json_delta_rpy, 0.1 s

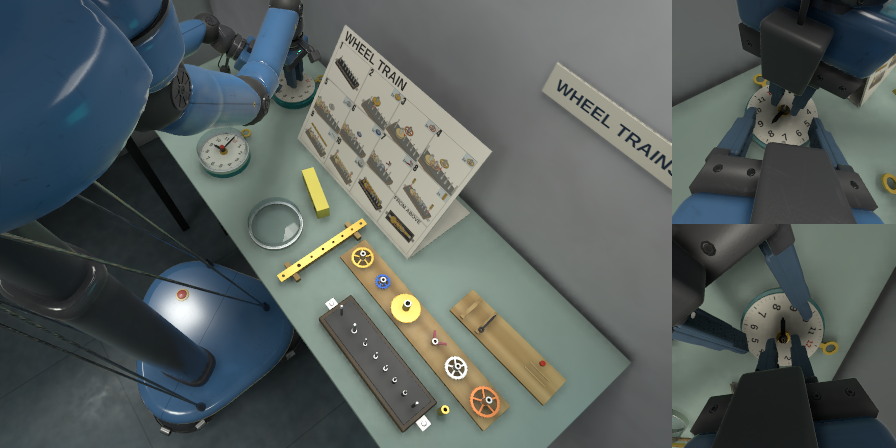R 631 -122 52, 0 0 -100, 98 -19 0, 21. L 626 -81 55, 13 -81 -57, -99 -16 0, 76. Base. Camera -202 -582 955, 44 18 -88, 36 -93 -1

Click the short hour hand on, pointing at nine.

{"left": {"position": {"x": 0.1, "y": -0.1, "z": -4.8}}}
